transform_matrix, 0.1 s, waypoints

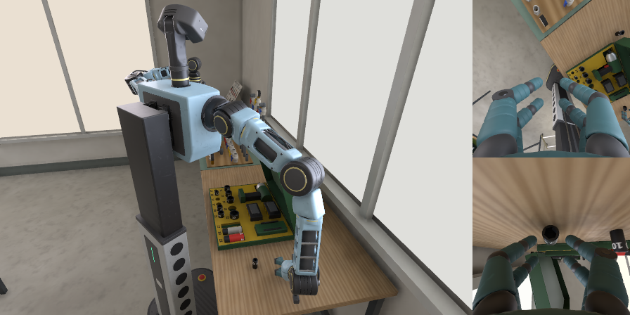R 144 -448 41, 57 55 -61, -69 72 0, 41, tips 18 -29 131, 19 29 131, -19 29 131, -19 -29 131. L 331 299 438, 0 0 -100, 34 -94 0, 24, tips 19 20 131, 19 -20 131, -19 -20 131, -19 20 131. Base. Camera -451 -783 812, 63 64 -45, 71 -70 -1
right matrix: -0.444 -0.691 0.570 0.144 -0.420 0.723 0.549 -0.448 -0.791 0.004 -0.612 0.041; gripper: 0.041; thumb: 0.018 -0.029 0.131; index: 0.019 0.029 0.131; middle: -0.019 0.029 0.131; ring: -0.019 -0.029 0.131
left matrix: 0.940 0.341 -0.001 0.331 0.341 -0.940 0.000 0.299 0.000 0.000 -1.000 0.438; gripper: 0.024; thumb: 0.019 0.020 0.131; index: 0.019 -0.020 0.131; middle: -0.019 -0.020 0.131; ring: -0.019 0.020 0.131
base: 0.000 0.000 0.000

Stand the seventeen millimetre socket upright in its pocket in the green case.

right matrix: -0.446 -0.689 0.571 0.146 -0.423 0.725 0.544 -0.447 -0.789 0.001 -0.615 0.028; gripper: 0.029; thumb: 0.018 -0.023 0.130; index: 0.019 0.019 0.129; middle: -0.019 0.019 0.129; ring: -0.019 -0.019 0.129
left matrix: 0.942 0.337 0.001 0.331 0.337 -0.942 0.001 0.300 0.002 0.000 -1.000 0.437; gripper: 0.025; index: 0.019 -0.021 0.131; middle: -0.019 -0.021 0.131; ring: -0.019 0.021 0.130
base: 0.000 0.000 0.001
